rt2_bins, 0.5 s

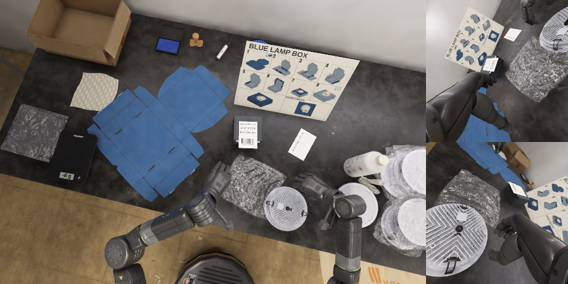R 685 -198 59, 0 0 -100, 50 86 0, 40, tips 15 19 124, 21 74 125, 4 74 125, -12 75 122, -28 77 109. L 632 142 148, 9 19 -98, -88 48 1, 96, tips 15 12 123, 21 -106 124, 4 -106 125, -13 -107 122, -28 -104 102. Base. Camera 558 145 1113, 22 5 -97, 22 -98 0

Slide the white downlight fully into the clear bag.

0 117 132 109 128 128 128 149 128 128 128 128 128 128 128 128 128 128 128 128 128 128 128 128 128 128 128 128 128 0 128 128 128 128 128 128 128 128 128 128 128 128 128 128 128 128 128 128
